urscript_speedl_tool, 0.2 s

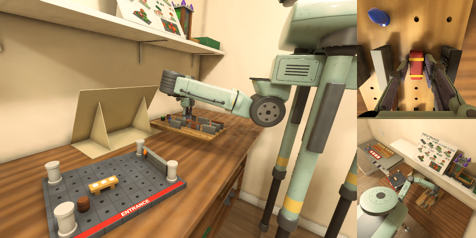R 67 310 1043, 0 100 0, 58 0 81, 36. Base. Camera 355, 2 28 96, 100 -6 0

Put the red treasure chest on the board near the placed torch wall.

speedl(in_tool([0.000, 0.000, 0.022, 0.00, 0.00, 0.00]), a=5)
rq_move(179)
set_base([0.000, 0.000, 0.00])
